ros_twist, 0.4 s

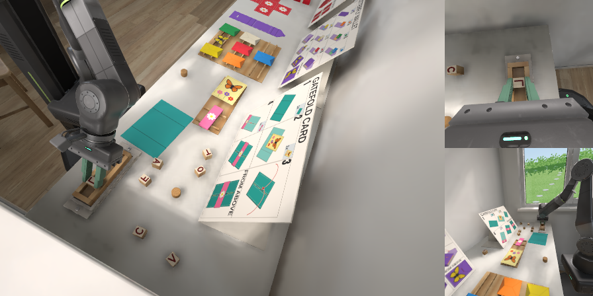R 290 -392 49, -10 -52 -85, -98 18 0, 25. Base. Camera 585 -544 622, 0 53 -85, 96 25 15

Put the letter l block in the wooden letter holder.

twist: {linear: {x: 0.001, y: 0.001, z: 0.000}, angular: {x: 0.00, y: 0.00, z: 0.00}}
gripper: {position: 0.046}
cmd_vel: {linear: {x: 0.000, y: 0.000}, angular: {z: 0.000}}
